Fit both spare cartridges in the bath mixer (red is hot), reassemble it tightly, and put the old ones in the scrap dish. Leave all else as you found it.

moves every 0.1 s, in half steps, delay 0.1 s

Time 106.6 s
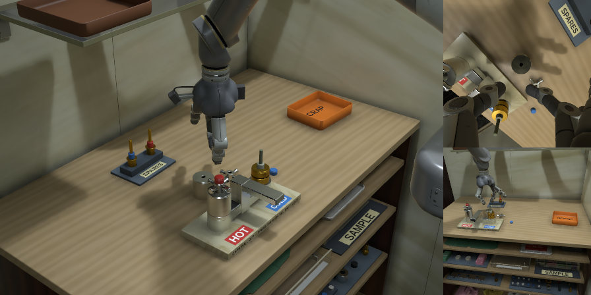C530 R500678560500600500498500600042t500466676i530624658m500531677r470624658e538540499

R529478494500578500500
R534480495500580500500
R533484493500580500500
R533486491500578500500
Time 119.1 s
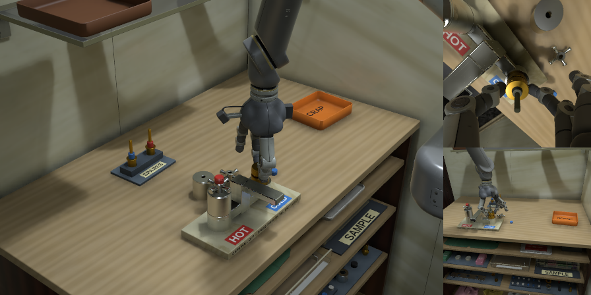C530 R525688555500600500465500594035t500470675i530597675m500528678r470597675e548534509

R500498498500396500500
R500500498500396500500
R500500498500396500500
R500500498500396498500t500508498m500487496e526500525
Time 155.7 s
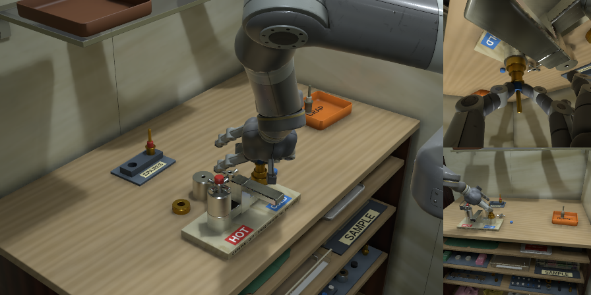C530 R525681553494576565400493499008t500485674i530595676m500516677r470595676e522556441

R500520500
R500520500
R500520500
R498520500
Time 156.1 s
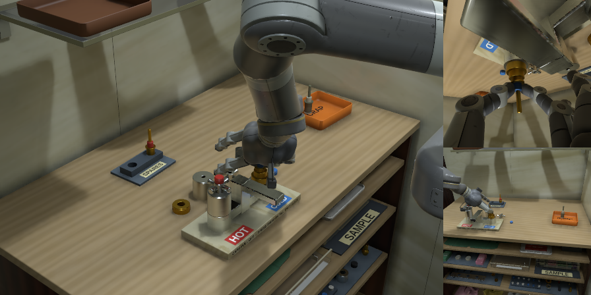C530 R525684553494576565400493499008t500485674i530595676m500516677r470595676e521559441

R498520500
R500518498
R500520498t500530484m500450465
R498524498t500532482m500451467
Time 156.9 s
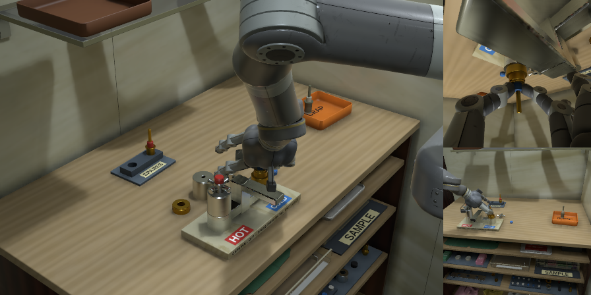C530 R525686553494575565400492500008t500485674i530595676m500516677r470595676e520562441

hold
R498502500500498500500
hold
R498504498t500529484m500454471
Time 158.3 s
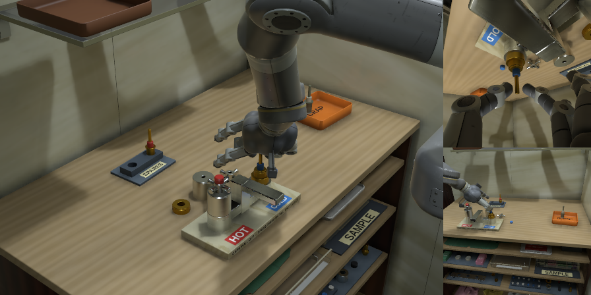C530 R524674553493576564400492499017t500480674i530599674m500520678r470599674e526545443

R451484495481498495500t500488501i500516489m500511500r500516490
R434508493477496493500t500485501i500514490m500514500r500512491
R426520494475496495500r500510492
R430526494473496496500i500507495r500507494e534470624
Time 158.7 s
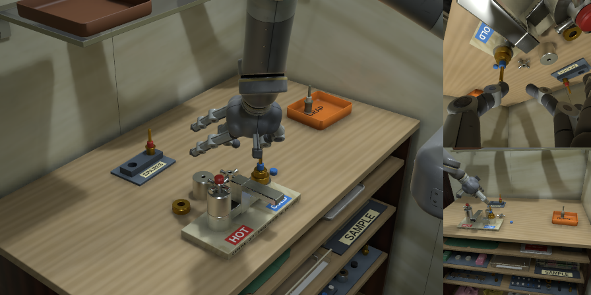C530 R515671551495584555400496497035t500471676i530618663m500528678r470617663e531533457

R434528493471496496500e531488621
R434536493467494497500r500503498e525508618
R426546490463494497500i500502498e521532622
R422556491461494497500e518556623
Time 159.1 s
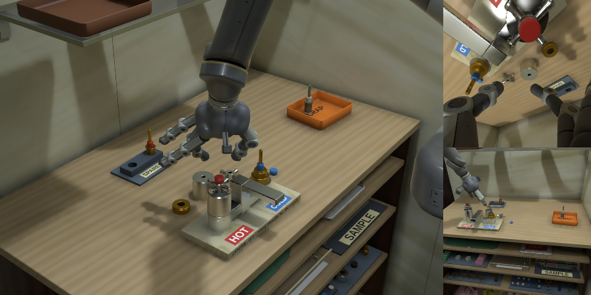C530 R500678549497593536400499495048t500464676i530623659m500534678r470624657e536531481

R424564493461492497500
R434566491465494499500i500503497
R449564493472496500500
R467554495480496501500
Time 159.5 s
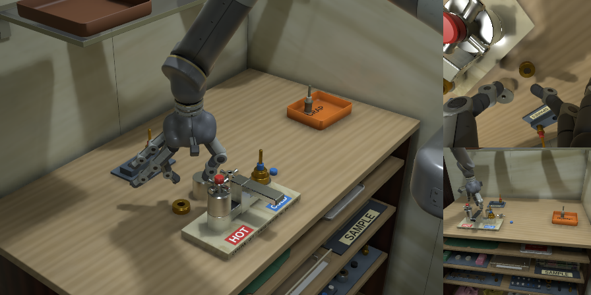C530 R482692546500600508401501490048t500463676i530622659m500535678r470625657e537551507

R485540496488498502500
R495524497494498501500
R500512500496500501500
R500504500
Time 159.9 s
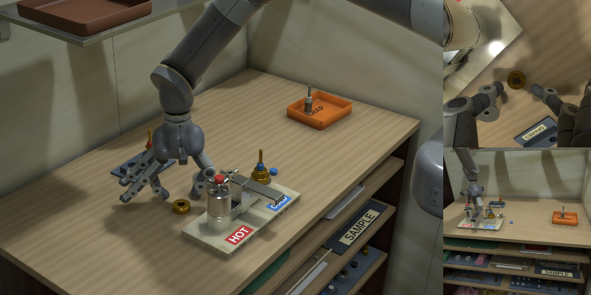C530 R479699545500600500401500488048t500463676i530622659m500535678r470625657e537558511

hold
hold
R500512498
R500526498
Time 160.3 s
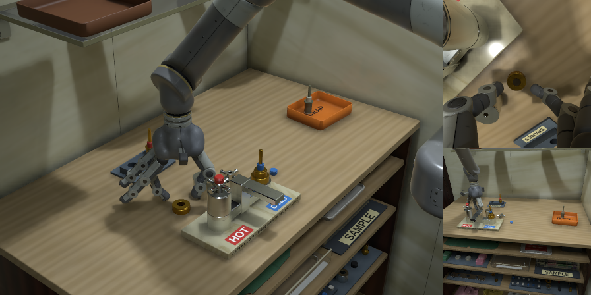C530 R479700545500600499401500488048t500463676i530622659m500535678r470625657e537559511

R502532498
R500530500
R500522500
R500512500t500504500i500502498m500496500
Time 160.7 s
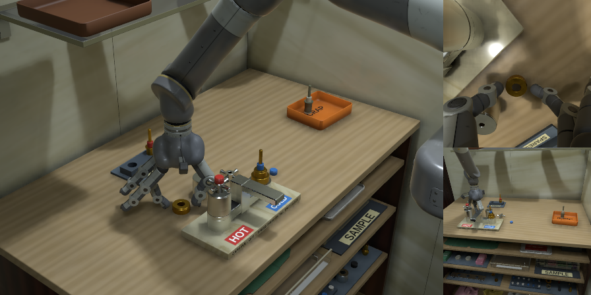C530 R479705545500600499401500488048t500463676i530622659m500535678r470625657e536563512

R500504500t500505500m500495500
R502504498m500495500
Rt500505500i500503497m500495500
Rt500505500m500495500
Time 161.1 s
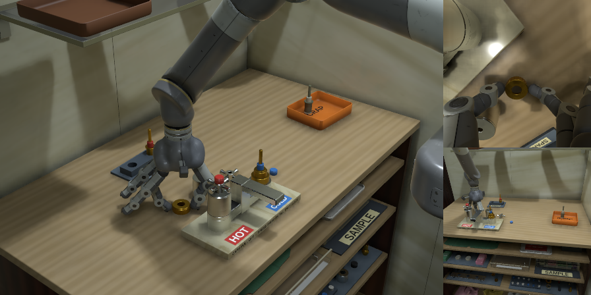C530 R479707545500600499401500488040t500466676i530621660m500530678r470625657e536564512

Rt500501500m500499500
Rt500513496i500502498m500481493r500497503
R500502500t500525491i500498501m500464484r500493506
R502488500t500530488i500494504m500459480r500493506
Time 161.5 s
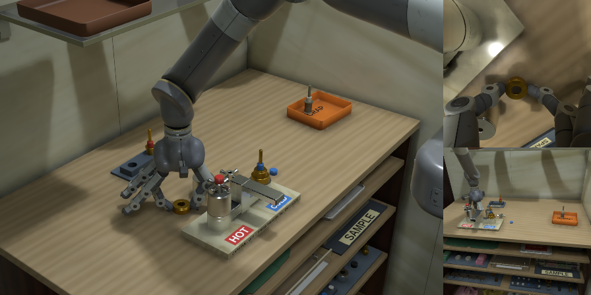C530 R479707545500600499401500488035t500468676i530620661m500526677r470624658e536565512

R506470501500498502500t500528489i500493505m500461482r500492506
R517442504500496502500t500527490i500496503r500492506
R533422505500496500500t500526490i500499501m500462483r500492506
R548416509500496500500t500525491r500492505
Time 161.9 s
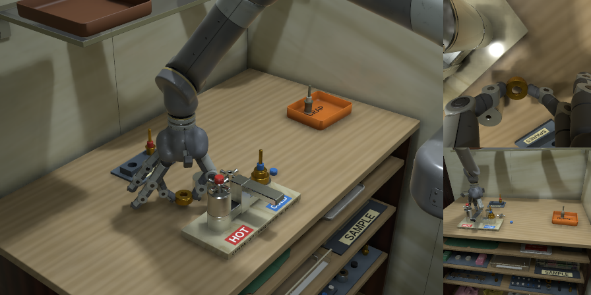C530 R483696546499600500401499486033t500470675i530608671m500526677r470612667e540553512

R558420512500494498500i500501499m500463484r500492505
R567426515500494498500r500493504
R573432516498494498500m500464484r500492504
R579438515498494498500t500524491i500497502
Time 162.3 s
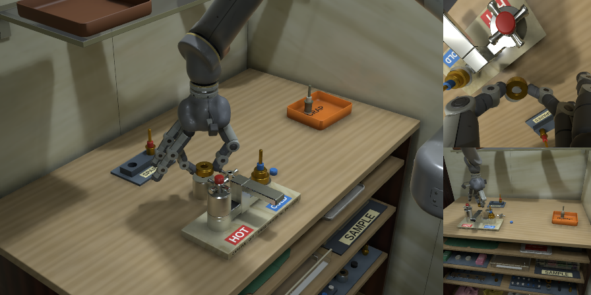C530 R497679549499600500402499481033t500470675i530608670m500526677r470603672e551535513

R581444515500494498500i500495503r500494503
R583452516500494498500m500464485r500494503
R585462516498494498500
R577478515
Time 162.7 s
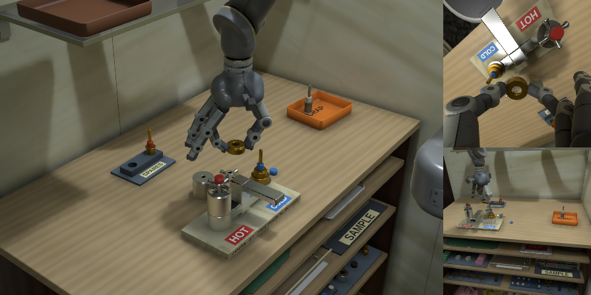C530 R513670552499600500403499477033t500470675i530604673m500527677r470597676e561525513

R563496513500498498500t500523492i500498501m500465485
R537510507
R516516502i500498501m500466485
R504512501500498500500t500522492i500498501
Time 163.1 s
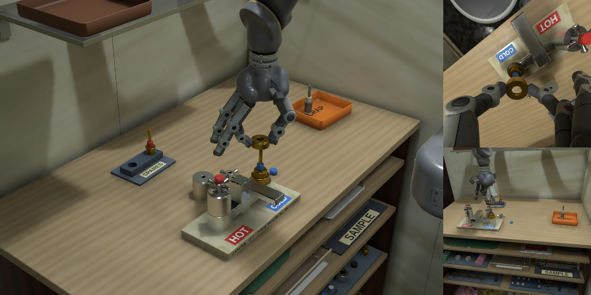C530 R524669554500600499403500475033t500470675i530602673m500527677r470595676e569521515

Ri500498501m500466486
hold
hold
R500512500
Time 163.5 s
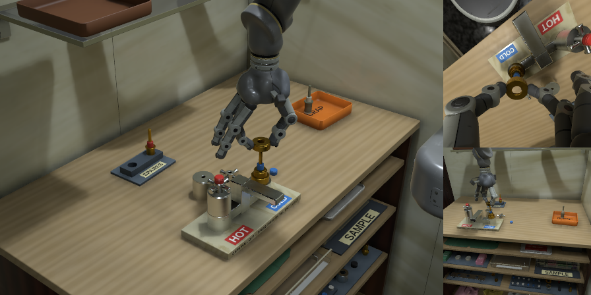C530 R524670554500600499403500475033t500470675i530600674m500527677r470595676e568522516

R502524500
R502534500
R500538500
R500540500
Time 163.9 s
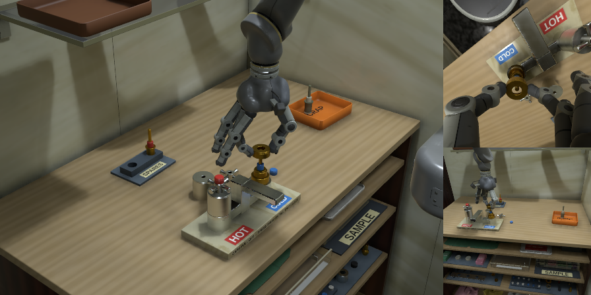C530 R525676554500600499403500475033t500470675i530600674m500527677r470595676e567525518

R500538500
R500534500
R500528500
R500518500
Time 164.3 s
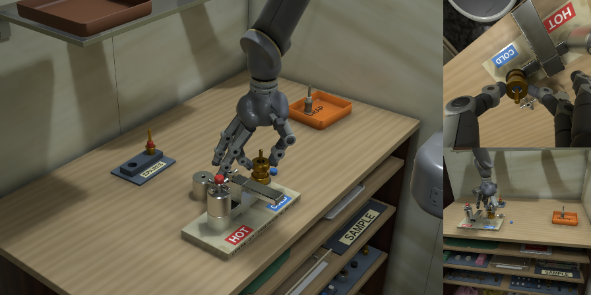C530 R524685554500600499403500475033t500470675i530600674m500527677r470595676e563531521

R500512500
R500504500
hold
hold
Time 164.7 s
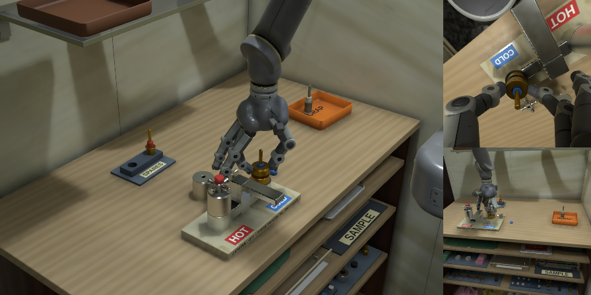C530 R525687554500600499403500475033t500470675i530600674m500526677r470595676e563532522

R500500498500542500500t500520494i500498501m500469488
R500500498502584498500t500517495m500474490
R500500498502598498500t500515496m500477492
R500500500500600500500t500513496m500479493
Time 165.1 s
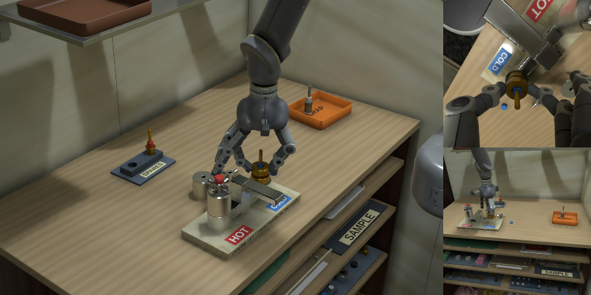C530 R524687554500600500403500524034t500470675i530599675m500527677r470595676e558532517

R502500500500598500500t500513497i500499500m500481494
R502500498500598500500t500512497m500482495
R502500498500598500500t500511497i500499500m500483495
R502500498500598500500t500510497i500498501m500484495
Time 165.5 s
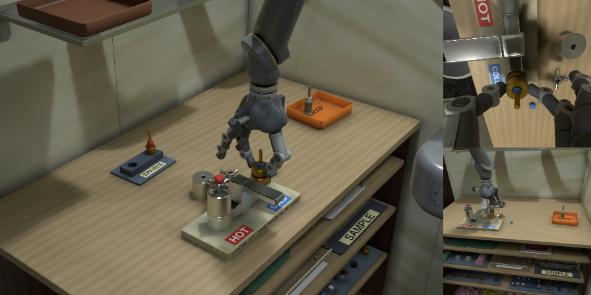C530 R524686554500600500438500579034t500470676i530598675m500527678r470595676e554532513

R500500498498598500500t500508498i500497501m500486496
R500500498498598500500t500507498m500488496
R502500498500598500500t500506499m500489497
R502500498500598500500
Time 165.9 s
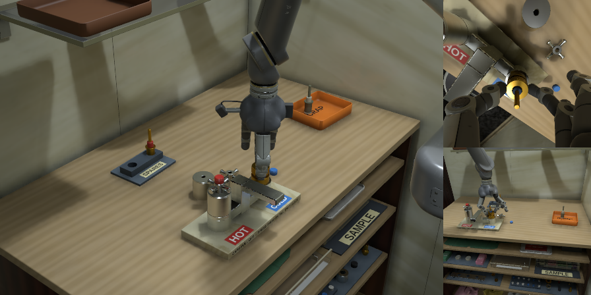C530 R525686555500600500518500598035t500470676i530594676m500528678r470595676e546534505

R499500496500598500500t500506498m500488496e462518461
R499500496500598500500m500488497
R501500496500596500500
R501500496498598500500
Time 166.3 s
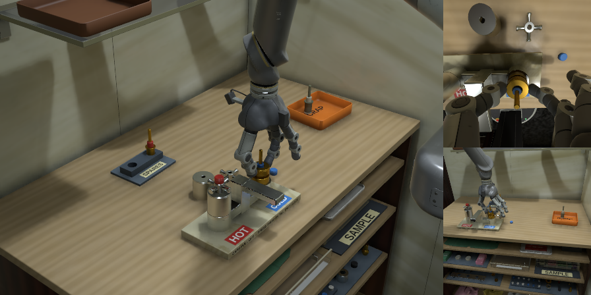C530 R525686555500600500575500566035t500470676i530594676m500528678r470595676e540537499

R499500496498598500500t500506498m500486496
R499502496500598500500t500505499m500489497
R499500496500598500500t500502499m500497499
R499500496500582500500t500499500m500501500
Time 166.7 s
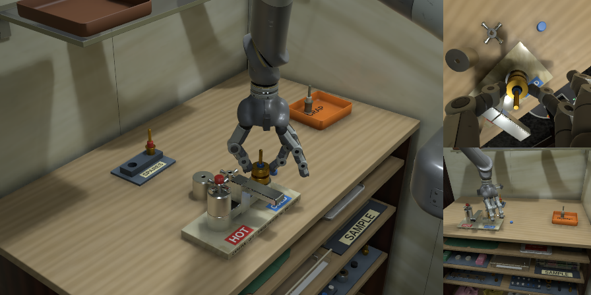C530 R525686555500600500600500497035t500470676i530594676m500528678r470595676e533542491

R499502496500510500500t500498500m500503500
R500502498500432500500t500497500m500503500
R500500502500396500500t500497500m500503500
R500500502500388500500
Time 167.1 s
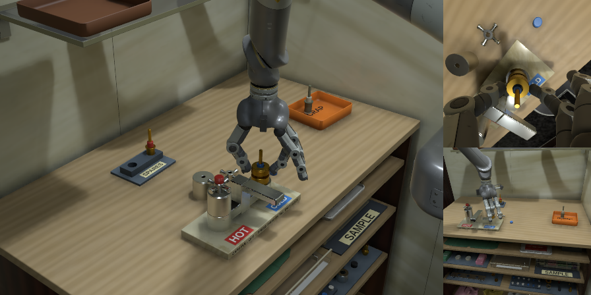C530 R525687554500600500598500518042t500467676i530594676m500532678r470595676e534541492

R500500500500390500500t500498500i500513494r500512494
R502500500500392500500i500517491r500519490
R500500500500392500500i500520487r500519489
R500500500500392500500i500514490r500512491
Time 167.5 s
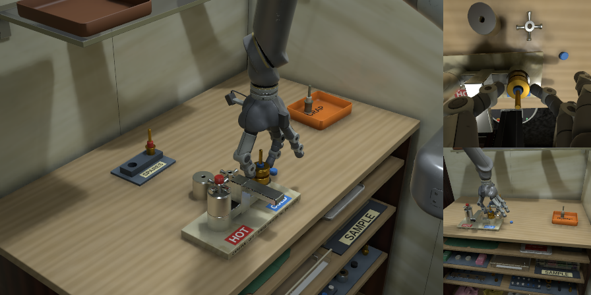C530 R525687554500600500561500579045t500465676i530607670m500533678r470610669e540537499

R500500500500392500500i500513490r500506495
R500502500500392498500i500509493r500505496
R500502502500390498500
R500500500498392500500i500503498r500506495
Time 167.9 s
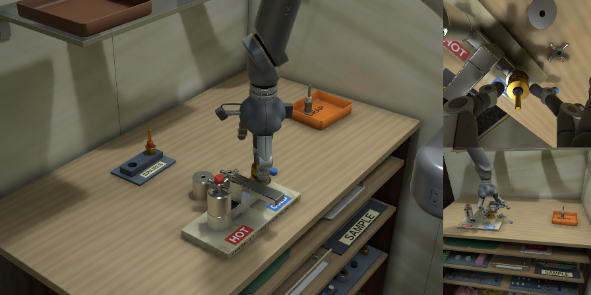C530 R524687554500600500482500598045t500465676i530622659m500533678r470616665e547534507

R502500500498394500500r500505496
R502500500500392500500r500505496
R500502500500392500500
R500502500500392500500t500504500m500496500r500504496
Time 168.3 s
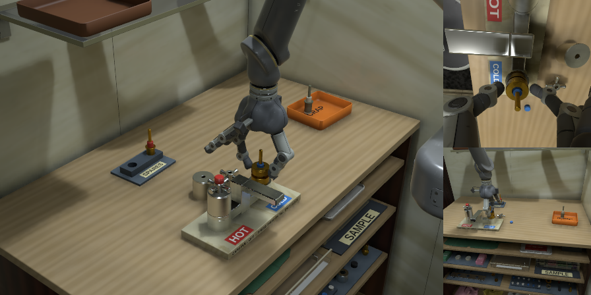C530 R524687554500600500415500553045t500465676i530625657m500533678r470621660e554533514

R502500500500392500500t500505500m500495500
R502500500500400500500m500495500
R500500500500438500500t500504499m500494498r500501500
Rt500512497i500497503m500481494r500495505
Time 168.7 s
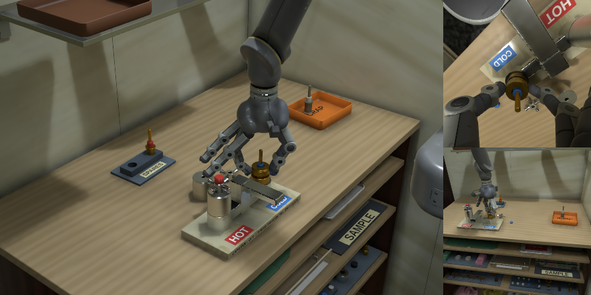C530 R525687554500600500402500479038t500468676i530625657m500529678r470624657e561533521

Rt500520493i500493506m500470488r500493506
Rt500520493i500492506r500491508
R500500500500508500500t500516495i500492506m500478492r500489508
R500500500500546500500t500509498i500492506m500487497r500489508
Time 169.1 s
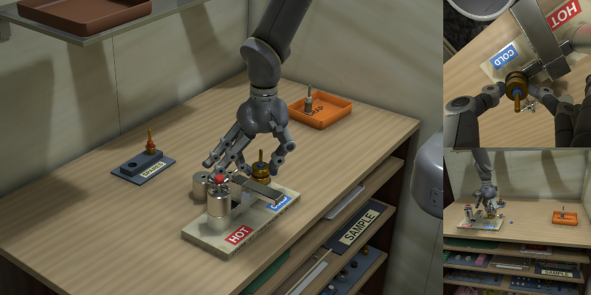C530 R525688554500600500403500478034t500470675i530616664m500527677r470614666e562533521

R500500500500588500500t500506499i500492505m500491498
R500500500500608500500t500507498i500492505m500490497r500494504
R500500500500610500500t500509498i500492505m500488497r500499500
R500500500500610500500i500492505m500486496r500501499
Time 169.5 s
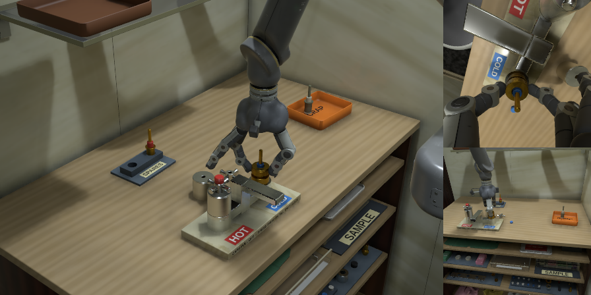C530 R525688554500600500409500540036t500469676i530608670m500528678r470605672e558533517

R500500500500608500500t500511497i500492505m500485495r500501499e463504467
R502500498500608500500i500493503m500483495r500497502
R502500498500608500500t500511497i500496502r500496502
R502500498500608500500i500497501
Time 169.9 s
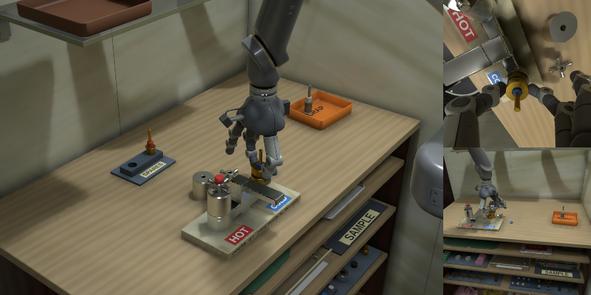C530 R524688554500600500479500598035t500470676i530598675m500528678r470604673e548534508

R502500498500608500500t500510497i500497501m500484495
R502500498500608500500t500509498m500485496r500497501
R502500498500608500500t500508498m500486496r500496502
R501500496500608500500r500496502
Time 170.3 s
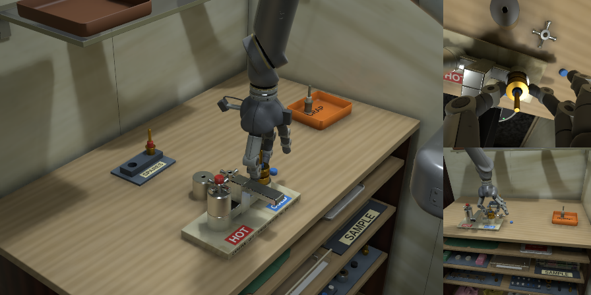C530 R524688555500600500549500587035t500470676i530595676m500528678r470600674e543536503

R501500496498608500500m500487496r500496502
R501500496498608500500t500507498m500488496
R501500496500608500500t500505499m500491498r500499500
R501502496500608500500t500502499m500497499r500501500
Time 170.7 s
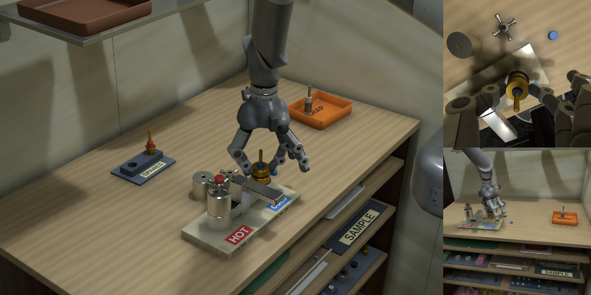C530 R525688555500600500598501522035t500470676i530595676m500528678r470596676e535541494

R499500496500594500500t500499500m500501500r500502499
R499500496500516500500t500498500m500502500
R499502496500434500500t500497500m500503500
R502502500500396500500t500496500m500503500
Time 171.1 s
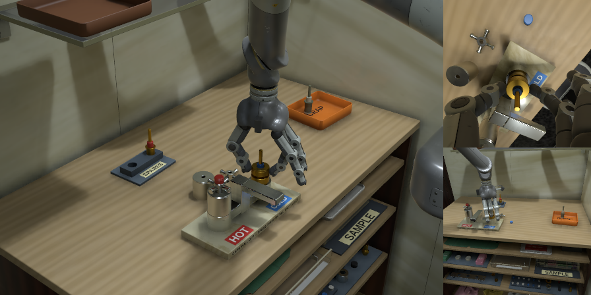C530 R524688554499600500600501497040t500468676i530595676m500531678r470598675e532543490

R502500502500390500500i500502499r500502499
R500498500500390498500i500511494r500510495
R500498498500390498500i500517491r500516490
R500500500500390500500i500517490r500516490
